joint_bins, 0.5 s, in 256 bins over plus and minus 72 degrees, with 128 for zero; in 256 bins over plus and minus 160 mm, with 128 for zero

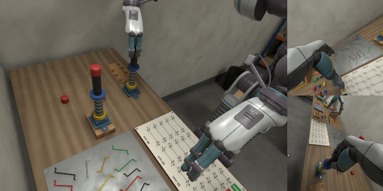R joints -23 90 30 124 105 -52 -31, 488 -363 230, -1 0 -100, 52 85 0, 19, tips 20 39 153, 34 80 154, 9 76 153. L joints 65 47 -49 132 41 -100 62, 584 143 257, 0 0 -100, -100 0 0, 119, tips 21 13 152, 30 -130 154, 6 -130 154. Torso joints 539. Base. Camera 875 216 644, -46 -56 -69, -83 55 11

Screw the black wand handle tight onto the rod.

125 120 133 138 93 127 181 9 129 128 128 128 128 128 128 128 128 128 128 128 128 128 128 128 255 128 128 128 128 128 128 128 128 128 128 128 128 128
